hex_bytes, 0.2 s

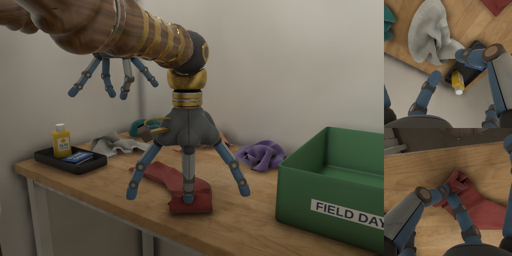R -9 293 614, 0 100 -3, -5 3 100, 0, tips 0 -9 181, 116 0 176, 0 9 179, -119 0 176. L -231 140 993, 0 100 0, 69 1 -72, 41, tips 0 30 179, 146 0 158, 0 -30 179, -144 0 160. Base. Camera 339, 0 25 97, 100 0 0

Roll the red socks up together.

7E585B7D889380181BFFF800800800800800800800800800812800809800800800800800800CB1800800800800800800800800800800800800800800800
